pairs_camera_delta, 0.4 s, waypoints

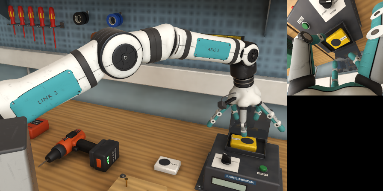R 340 93 921, 20 87 45, 36 -49 79, 87, tips 0 -52 146, 111 -36 131, 31 41 147, -31 41 146, -109 -35 133. Camera 629, 0 -93 -37

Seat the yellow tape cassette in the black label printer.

position x=-13 y=-28 z=-58 rotation rx=+0.4 ry=+0.2 rz=-0.5 grip=-1 thumb thumb_x=+0 thumb_y=+1 thumb_z=+0 index index_x=+2 index_y=+0 index_z=-1 middle middle_x=+0 middle_y=+0 middle_z=+0 ring ring_x=+0 ring_y=+0 ring_z=+0 little little_x=-4 little_y=-1 little_z=-4
